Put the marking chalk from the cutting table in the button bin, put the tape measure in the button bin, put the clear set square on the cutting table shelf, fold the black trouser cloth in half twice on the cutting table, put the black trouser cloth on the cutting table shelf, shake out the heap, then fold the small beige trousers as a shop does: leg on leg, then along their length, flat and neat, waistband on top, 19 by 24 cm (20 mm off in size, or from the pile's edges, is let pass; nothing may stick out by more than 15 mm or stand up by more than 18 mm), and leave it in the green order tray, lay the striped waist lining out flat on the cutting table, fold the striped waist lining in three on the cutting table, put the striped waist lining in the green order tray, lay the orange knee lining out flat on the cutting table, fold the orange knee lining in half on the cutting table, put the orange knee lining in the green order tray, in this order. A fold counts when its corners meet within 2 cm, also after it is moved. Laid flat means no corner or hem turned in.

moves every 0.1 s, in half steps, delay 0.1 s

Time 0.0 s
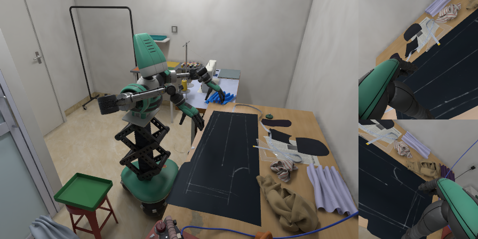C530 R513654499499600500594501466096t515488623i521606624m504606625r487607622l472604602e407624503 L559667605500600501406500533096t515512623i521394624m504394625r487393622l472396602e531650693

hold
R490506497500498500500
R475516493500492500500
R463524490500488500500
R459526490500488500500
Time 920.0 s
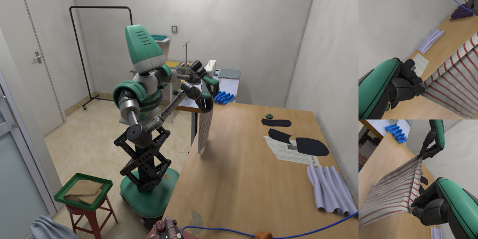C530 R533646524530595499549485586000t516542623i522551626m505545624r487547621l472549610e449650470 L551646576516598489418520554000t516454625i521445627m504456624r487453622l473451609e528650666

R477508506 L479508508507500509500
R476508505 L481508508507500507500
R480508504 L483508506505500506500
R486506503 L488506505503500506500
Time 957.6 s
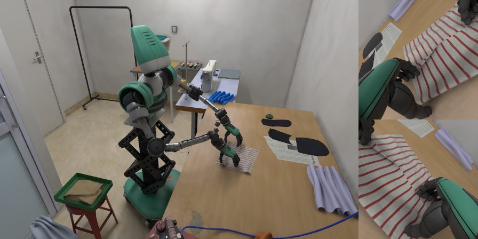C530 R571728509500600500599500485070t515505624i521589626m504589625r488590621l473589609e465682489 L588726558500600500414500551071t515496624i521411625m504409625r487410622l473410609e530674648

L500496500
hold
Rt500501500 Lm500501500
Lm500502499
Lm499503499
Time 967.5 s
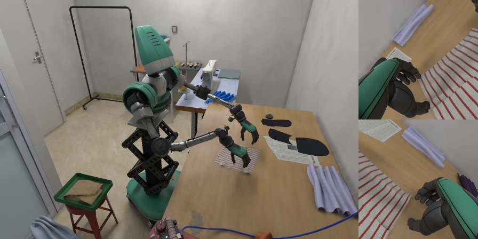C530 R584713490508600496593491465042t515518625i521575625m504575625r488576621l472577610e473678483 L612712544506600494424509564052t515487624i521420625m504420625r487419622l473417609e543667635

B516500498
hold
hold
hold
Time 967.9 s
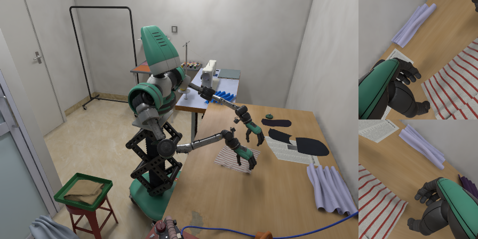C530 R589714487508600497593492465042t515518625i521575625m504575625r488576621l472577610e479678481 L617712541506600494424508565052t515487624i521420625m504420625r487419622l473417609e550667631

hold
hold
hold
hold
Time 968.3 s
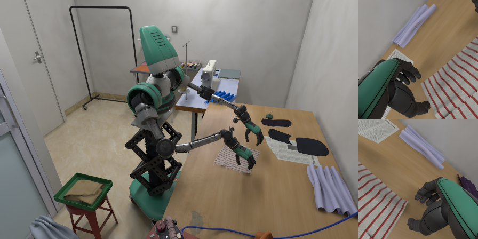C530 R589713488508600497593491465042t515518625i521575625m504575625r488576621l472577610e479678481 L616712541506600494424509564052t515487624i521420625m504420625r487419622l473417609e549667632

hold
hold
hold
R502500500t500501500l500501500 Li500501500
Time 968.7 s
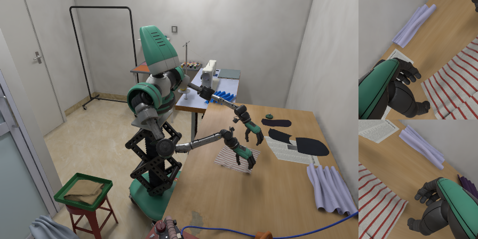C530 R589713488508600496593491465042t515518625i521575625m504575625r488576621l472577610e479678481 L616712541506600494424509564052t515487624i521420625m504420625r487419622l473417609e549667632

R506504501500500502500t500505500i500496500m500496500r500495500l500496500 L506504495500502502500t500494500i500506500m500506500r500506500l500506500
R512506503500498502500 L513506493502504502500t500489500i500511500m500511500r500512500l500511500
R523512504502496504500t500505500i500496500m500496500r500495500 L521510486504504504500t500493500i500503500m500502500r500506500l500506500
R528516503503496506500i500499500m500500501l500497500 L526516483504506504500t499500500i500501500m500501500l499500500
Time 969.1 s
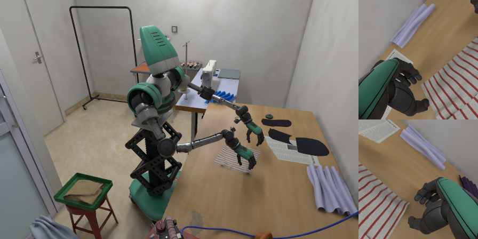C530 R591714488507600497594493466034t515523625i521571625m504572625r488571621l472574610e480678482 L618713540505600495425507566038t515480624i521427625m504427625r487427622l473425609e550666630

R531516505503496506500t501511497i500495499m500498499 L530518481504506504500t500498500i500503500m500503500r500503500l500503500
R531518505503496506500t500502500i500499500m500499500 L530518481504506504500t500497500
R528520503503496506500t500509498i500495499m500497499 L526518483504506504500m500505500
R523524504t499495502i500501501m500499501 L521524488t500492498i500505499m500502499
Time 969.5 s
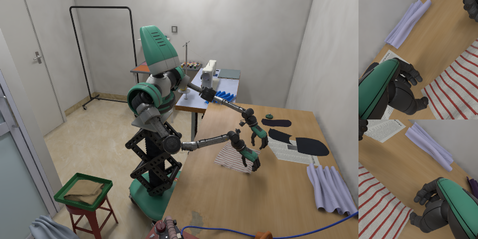C530 R597718489502600499595498469026t516529624i521568625m504570625r488570621l472572610e487676486 L624717536501600498428502569032t515477624i521430625m504430625r487430622l473428609e550663618

R516530502500498502500t500496501 L513530491502502500500t501482496i500510498m500505499
R512532501t500494501 L509532493t500499500i500501500m500501500
R508526501 L508528495t500505502i500497501m500499501
R504520500 L506522497t499510502
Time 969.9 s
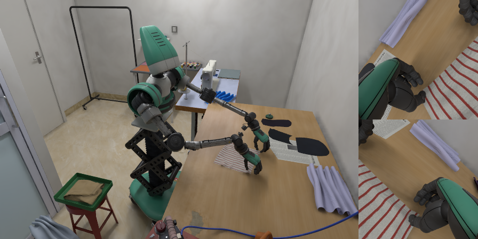C530 R600725489500600500595500470029t515525625i521569626m504570626r488570621l472572610e492675490 L627723534500600499429501571018t515468623i521436625m504433625r487431622l473428609e548660607

R502512500 L502510500
hold
hold
hold
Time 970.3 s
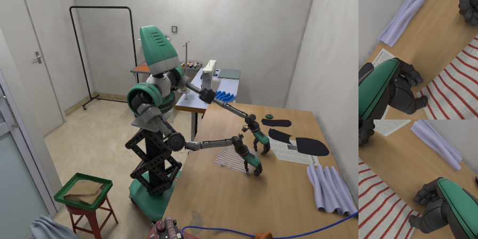C530 R601727489500600500595500470030t515525624i521569626m504570626r488570621l472572610e492676491 L628725534501600499429501571029t515475624i521432626m504431626r487431622l473428609e547659603

R498502500 L500504500
R500504500 L500506500
hold
R500500500
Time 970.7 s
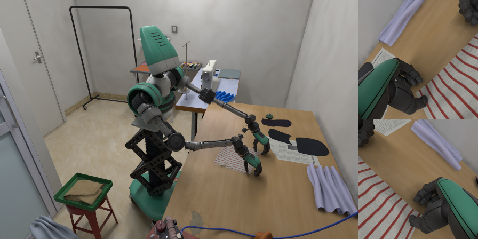C530 R601727489500600500595500470030t515525624i521569626m504570626r488570621l472572610e492676491 L628726534501600499429501570029t515476624i521432626m504431626r487431622l473428609e546659602

hold
hold
R500502500 L500502500
R500504500 L500504500
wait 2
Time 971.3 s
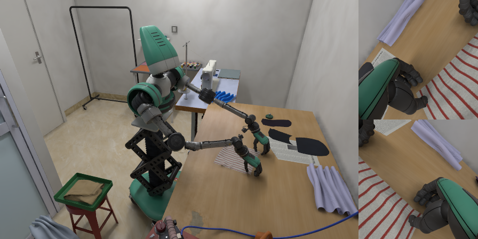C530 R601728489501600500595499470030t515525624i521569626m504570626r488570621l472572610e492676491 L628726534501600499429501571029t515476624i521432626m504431626r487431622l473428609e546658601

R498502502t500503500i500496500m500497500r500497500l500497500 L498504502t501497501i500504500m500504500r500503500l500503500
R494502503t500505500i500494500m500494500r500495500l500495500 L496504504t501495501i500506500m500506500r500506500l500505500
R492502501i500494500l500495500 L495504507t501495500i500506500
R494502501t500504500i500494500m500494500r500495500l500494500 L494506505t500494500i500506500m500506500r500506500l500505500
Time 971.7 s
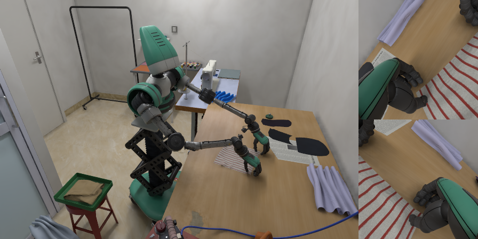C530 R600728489500600500595500470024t515527624i521566626m504567626r488567621l472569610e492676491 L627726534501600500429501571024t515474625i521435626m504434626r487433622l473431609e546659603

R496502500t500504500i500494500m500494500r500495500l500494500 L494506505t500494500i500506500m500506500r500506500l500505500
R496502502i500494499m500494499r500495500l500494500 L494506505t500495500i500506500m500506500r500506500l500505500
R494502503t500504500i500493499m500494499r500495500l501494500 L494506505t501494500i500506500m500506500r500506500l500505500
R494502501t500504500i500494500m500494500r500495500l501494500 L494506505t500493500i500507500m500506500r500506500l500505500
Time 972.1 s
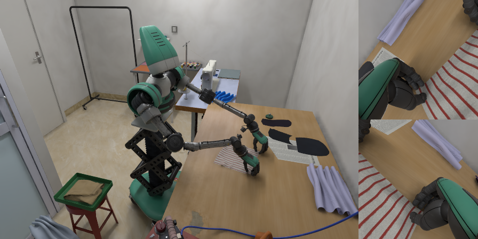C530 R599728490500600500595500470012t515532624i521559626m504559626r488561622l472562610e491677490 L626726535501600500429501571011t515468625i521442626m504441626r487441622l472437609e547662607

R494502501t500503500r500495500l500494500 L494506505i500507499m500506499r500506500l500505500
R496502500t500503500i500495500m500495500r500495500l500494500 L497506506t501493499i500508498m500507499r500506500l500505500
Rt500503500i500494499m500494499r500495500l500494499 Lt500492499m500507499r500506499l500505500
Rt500504500i500494498m500494499r500495500l500494499 L498506502t500492499m500505500r500505499l500506500
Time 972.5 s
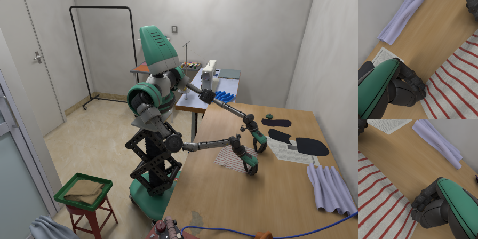C530 R598728490501600500595499470003t515536624i521553626m504554626r488556622l472556610e489677490 L626726536501600499429501570001t515463625i521448626m504447626r487447622l472442609e548663610

Rt500504500m500494499r500495500 Lm500503500l500506500
Rt500505500i500497499r500495500 Lt500492499
Rt499506500 Lt501492497m500502499
Rt499507499 Lt502483493i499507497m501505497
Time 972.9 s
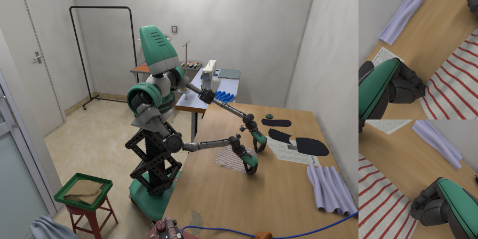C530 R598728490501600500595499470000t516538625i521549625m504550626r488550622l472549609e489677490 L625726536501600499429501571000t515460626i521451625m504452626r487453621l472449610e548663610

Rt499508499 Lt503476489i499512495m501507496
Rt500507498i499497499 Lt503475489m501507496
R500504498t501516494i499492497m501495497
Rt502524490i498487495m501492496
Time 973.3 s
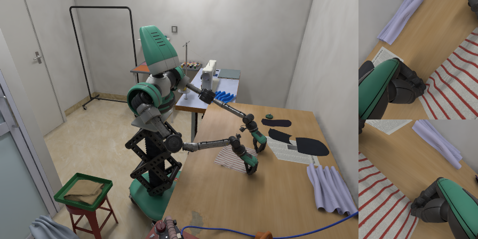C530 R598728490501600500595499470000t516540626i521551626m504549626r488547622l472549609e489677490 L625726536501600499429501570000t514455624i523451625m504453625r487453621l472451609e548663610

Rt502526488i498486494m501491496 Lt503480491
hold
hold
hold
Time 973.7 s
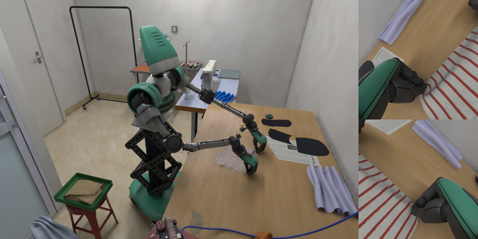C530 R598728490501600500595499470000t515542625i517551625m503549626r488547622l472549609e489677489 L625726536501600499429501570000t515453623i524451625m504453625r487453621l472451609e548663610

R500498500 L500498500
R500492500 L500492500
R500488498 L500488500
R500484500 L500486500
R500484500 L500484500
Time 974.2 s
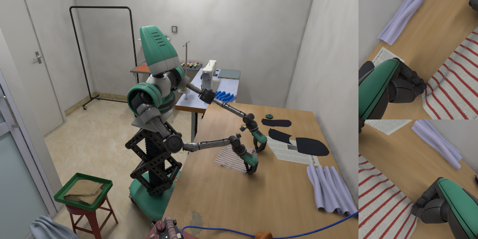C530 R598727490500600500595500470000t515542625i517551626m503549627r488547622l472549609e489677489 L625725536501600500429501571000t515453623i524450625m504453625r487453621l472451609e548663611

R500486500 L500486500
R500492500 L500492500
hold
Lt500504501i497499500m500497500r500496500l500496500
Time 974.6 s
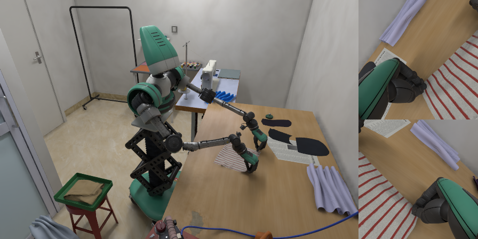C530 R598724490500600500595500470000t515542625i517551626m503549627r488547622l472549609e489677489 L625723536501600500429501570000t515453623i524450625m504453625r487453621l472451609e548663612

hold
Lt501501500i497501499
Lt501491497i498507497m500501499
Lt501494498i499505498m500500499
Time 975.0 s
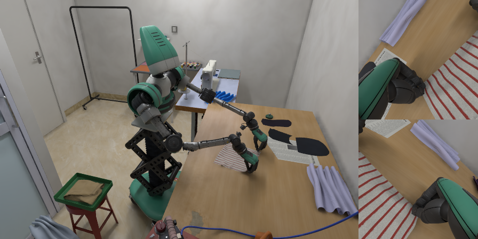C530 R598724490500600500595500470000t515542625i517551626m503549627r488547622l472549609e489677489 L625723536501600500429501570000t514456624i521448626m504451625r487449621l472447609e548663612

Lt501498499i500503499m500499500
R498500502t502517493i503490496m501496497r500504500l499504501 L496500500t501503500i500499500m500496501r500497501l500497500
R494500503500502500500t501500498i503501499m500509500r499511501l499510501 L494500501500498500500t500512501i501491501m499488502r500491501l500492500
R490500503t500484500i502511500m500519501r499523502l500520501 L492500501t500519501i501484501m499484501r501488500l501488500
R488498503500504500500t499480500i501512499m501515499r500515500l502514500 L490498501500498502500t500518500i500484500m500488499r500485500l500489500
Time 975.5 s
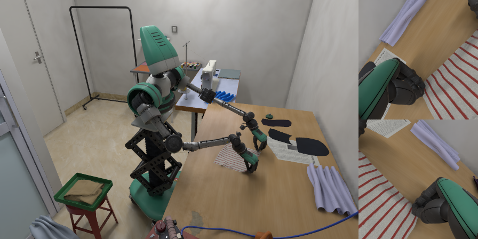C530 R597724490500600500595500469000t515543624i520552626m504551626r487551622l471553609e489677489 L625723536501600500429501570000t514459624i522446626m503446626r487446622l472444609e548663613

R488500505t500484501i501515500m501512499l501511499 L488500499500496502500i499490499m501490499r500489500l499489500
R486502505500504502500t500493500r501504498l501506499 L490500499t500505500m501495500l500493500
R488504503 L492504499500498500500t501501500
R494506503r500503500 L494506501500498500500t501499500i500501500
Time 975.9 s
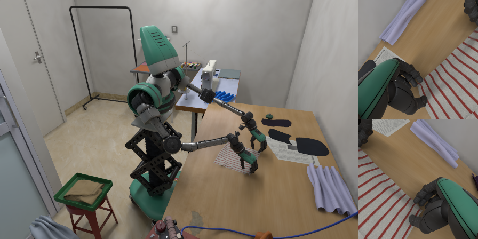C530 R595724491500600500594500467028t515525624i521567625m504568625r487567622l472569609e487678488 L623723536500600500427500569030t514476624i521431626m504432625r487431622l472430609e548664615

R498508502 L496508500i500501500
R500508502 L500506500
R500504500 L500504500
hold
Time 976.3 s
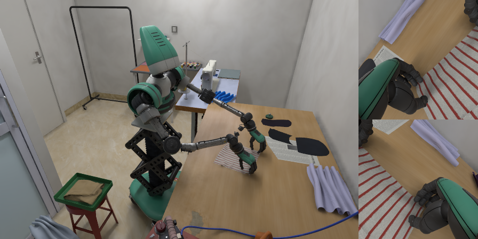C530 R594726492500600500594500467029t515525624i521569625m504569626r487570622l473571609e487679488 L622724536500600500427500568029t515475624i521431626m504431626r487431622l472429609e548665615

hold
R498502500 L498502500
R498504500 L498504500
R496506500 L498506500
R496506500 L498506502
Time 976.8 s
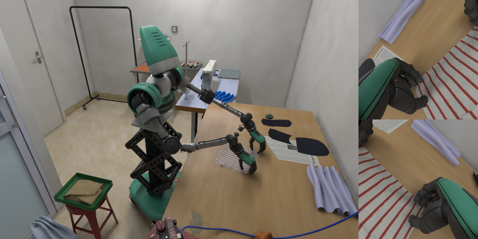C530 R594726492500600500594500467029t515524624i521569625m504569626r487570622l473571609e486679488 L622725536500600500427500568029t515475624i521431626m504431626r487431622l472429609e548665615

hold
hold
hold
R500500502 L498500500
R500502502 L498502500
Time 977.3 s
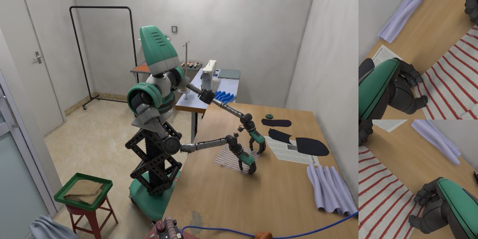C530 R594727492500600500594500467029t515524624i521569625m504569626r487570622l473571609e486679488 L622726536500600500427500568029t515475624i521431626m504431626r487431622l472429609e548666615

L500502500
hold
hold
R500500500
R500502500 L500502500
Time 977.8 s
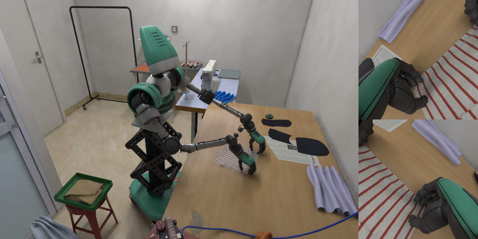C530 R594728492500600500594500467029t515524624i521569625m504569626r487570622l473571609e486680488 L622726536500600500427500568029t515475624i521431626m504431626r487431622l472429609e548666615

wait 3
Rm499500500 Li500499500m500499500
hold
R500502500
hold
hold
L500504500
R500504498
Rm501501500
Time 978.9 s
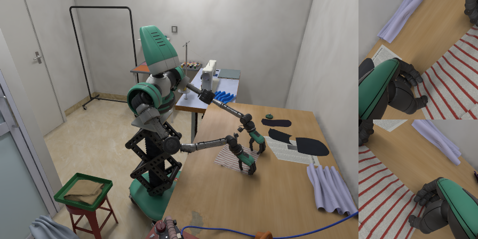C530 R594728492500600500594500467029t515525624i521569625m503569625r487570622l473571609e486680489 L622726536500600500427501568029t515475624i521431625m504431625r487431622l472429609e548666615

hold
Li499499500
hold
R500504500t499502500i500498500m500498500r500497500l500497500 Lt500498500i500502500m500502500r500504500l500503500
R498504500t500504500i500495500m500495500r500495500l500495500 L498504502t500496500i500504500m500505500r500506500l500505500
R496504500r500495500 L496504502l500505500
R494504501t500504500i500495500m500495500r500495500l500495500 L494504505t500496500i500505500m500505500r500506500l500506500
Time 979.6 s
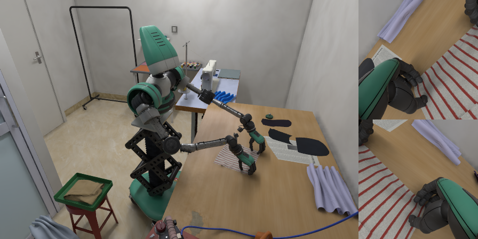C530 R594728492500600500594500467027t515526624i521567625m504567625r487567622l473569609e486680488 L621726536500600499427501568026t515474624i521432625m504433625r487434622l472431609e548666615

R494504501t500504500i500495500m500495500r500495500l500495500 L494504505t500496500i500505500m500505500r500506500l500506500
R494506501t500504500i500495500m500495500r500495500 L495504507i500505500m500505500r500506500l500506500
R494506503t500504500i500495500m500495500r500495500l500496500 L494504505t500497500i500505500m500505500r500506500l500506500
R492506503t499504500i500495500m500495500r500495500l500495500 L496504504t500497500i500505500m500505500r500506500l500506500
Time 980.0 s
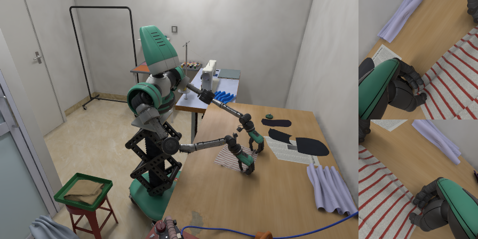C530 R592728492500600500594500467016t516530624i521561625m504561625r487561622l472563609e485680488 L620726537501600499427501568015t515469624i521438625m504439625r487441622l472439610e548667617

R492506503t499504500i500495500m500495500r500495500 L496506504t500496500i500505500m500505500r500506500l500506500
R494506501t500504500i500495500m500495500r500494500l500495500 L495506507t500496500i500505500m500505500r500506499l501506500e503498510
R494506501t500504500i500494500m500495500r500494500l500495500 L495506507t500496500i500505500m500505500r500506499l501506500e503498510
Rt500504500i500495500m500495500r500494500l500495500 Lt500496500i500506500m500505500r500505500l500505500
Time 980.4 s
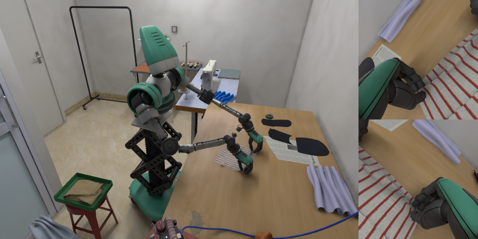C530 R591728493500600500594500466005t515535624i521555626m504555625r487555622l472558609e484681488 L620726538501600499427501568005t515465624i521443626m504445625r487448622l472446610e548667619

Rt500504500i500494499m500495500r500494500l500495500 Lt500496500i500506500m500505500
Rt500506500i500494499m500494500l500495500 Lt500495500i500507499m500505500
Rt500507499m500494499 Lt500494500i500507498m500505500
R498508500t501513496i499492497m500496498 Lt501488496i500509497m501504498
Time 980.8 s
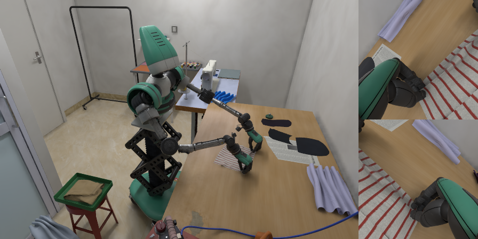C530 R591728493500600500594500467001t515536625i521551626m504551626r487548622l472551609e483681487 L619726538501600499427501568000t515464625i521448626m504449626r487453622l472451610e548667620

Rt502525490i499488495m500492495 Lt502476491i499515494m501507496
Rt503533485i498486493m501489494 L500508502t504467485i497520491m501510494
Rm501490495
Rt504528487 Li495517492
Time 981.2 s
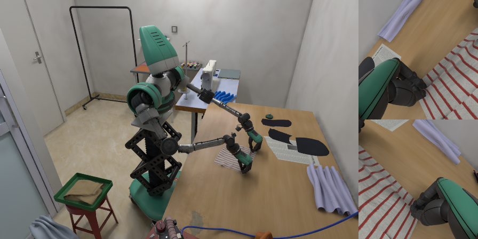C530 R591728493500600500594500467000t514541624i523545624m504550626r487547622l472549609e483681487 L619726538501600500427501568000t515462625i524450626m504450626r487453622l472451610e548667620

Li495518492
hold
Li496519491m503509496
hold
L502504502
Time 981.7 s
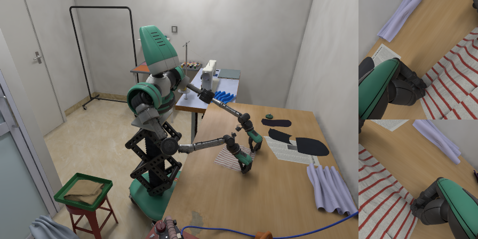C530 R591728493500600500594500467000t514542624i522547624m504550626r487547622l472549609e483681488 L619726538500600499427501568000t515460625i523449626m504452626r487453622l472451610e548667620

R498500498 L500500504
R496494498 L500492504
R496488498 L500486504
R496484498 L498482502
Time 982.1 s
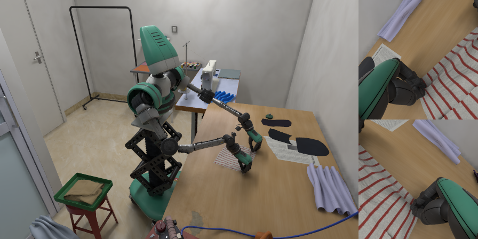C530 R590727493500600500594500467000t514542624i522547625m504550626r487547622l472549609e483681487 L619725538500600500427500568000t515460625i523449626m505450627r487453622l472451610e548667621

R496482500e499492490 L498482502
R498484500m501490495 L498484502
R500490502
L500496500
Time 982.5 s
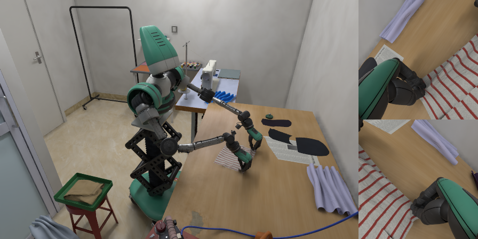C530 R590724493500600500594500466000t514543624i522547625m504550626r487547622l472549609e483680486 L618723539500600500427500568000t515460625i523449626m505450627r487453622l472451610e549667622

hold
hold
R496492502 L496492502
R494486503 L494486503
R492484503 L494482505
